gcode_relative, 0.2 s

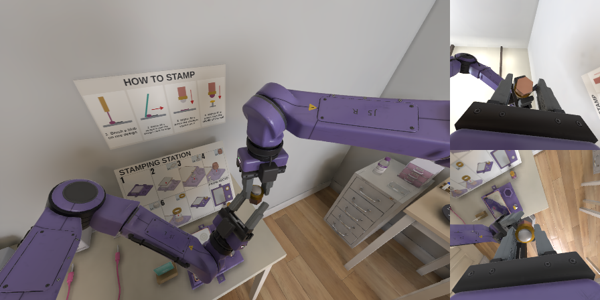R 401 -80 1128, -1 0 -100, 21 -98 0, 38. L 400 -80 1093, 47 -60 64, 79 61 0, 50. Base. Camera 136 -1 1464, 78 -1 -62, -1 -100 0

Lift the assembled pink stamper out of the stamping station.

T1 G91 G1 X0.0 Y0.0 Z0.0 A0.0 B0.0 C0.0 S30.8
T2 G91 G1 X0.1 Y-0.3 Z0.3
